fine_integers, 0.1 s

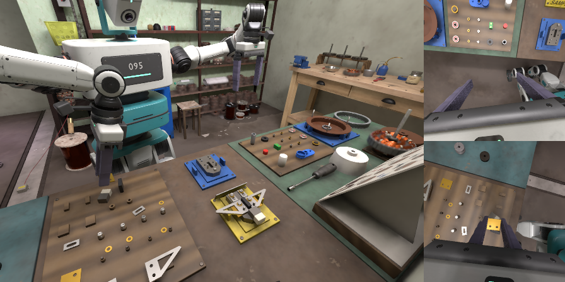R 339 -222 80, -7 -27 -96, -99 13 4, 37. L 316 401 219, 0 0 -100, 0 -100 0, 128. Base. Camera 832 -282 444, -62 59 -52, 68 74 2
33878,-22214,8050,19197,-21663,2347,3708,31550,40088,21857,-31406,-4,-2,12800,0,0,0

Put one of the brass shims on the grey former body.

35956,-16206,8122,19572,-22698,1381,2730,31544,40073,21872,-31417,-3,4,12800,-16,-4,-1
